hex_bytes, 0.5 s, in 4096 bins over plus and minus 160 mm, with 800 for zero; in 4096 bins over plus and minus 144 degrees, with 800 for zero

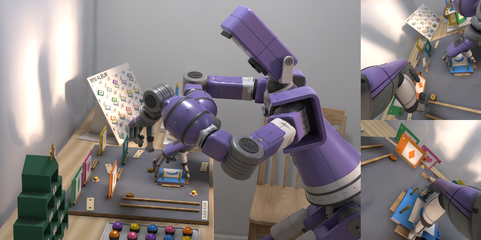R 11 725 1784, -3 99 10, -100 -3 5, 91, tips 14 -8 124, 24 98 125, 6 98 126, -10 43 56. L -81 581 1609, 0 100 -1, 53 -1 -85, 18, tips 17 -24 107, 17 -70 108, 6 -44 74, -10 -40 66. Base. Camera 763, 2 28 96, 100 -6 0

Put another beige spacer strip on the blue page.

6378525827FF80B7DA00080E7E47F88018557F37FF84F7F48007E3875B9965E961801803990CF9800800800800800800800800800800800800800800800
